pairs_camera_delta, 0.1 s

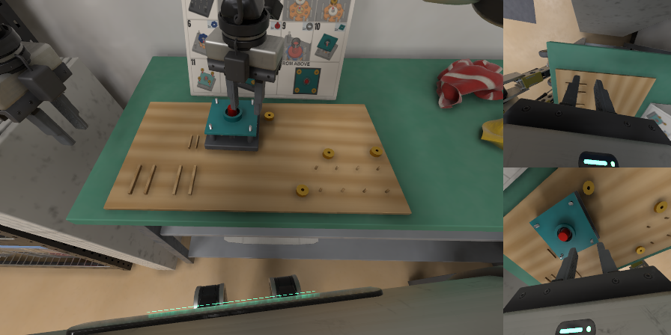R -10 -122 405, 0 55 83, 95 26 -18, 37. L -313 -64 362, 0 56 83, 14 -82 55, 28. Base. Head -6 56. Camera 391, 0 -56 -83

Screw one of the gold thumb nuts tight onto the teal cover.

R: position x=+33 y=+40 z=-8 rotation rx=-0.5 ry=-3.9 rz=-5.8 grip=-1 | L: position x=+0 y=+0 z=+0 rotation rx=+0.0 ry=+0.0 rz=+0.0 grip=-1 | base forward=+0 left=+0 turn_left=+0.0
